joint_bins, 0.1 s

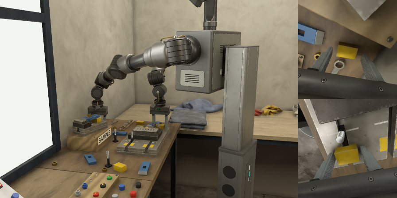R joints 84 -5 -120 109 -64 -14 89, 350 -14 57, 0 -1 -100, 92 39 0, 59. L joints 80 -3 -132 29 -57 29 -101, 671 174 46, 2 1 -100, 83 56 2, 66. Torso joints 864. Base. Camera -528 1255 542, 59 -78 -21, -80 -60 -1

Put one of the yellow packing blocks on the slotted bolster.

128 128 128 129 127 128 129 137 122 123 115 117 135 140 132 153 128 128 128 128
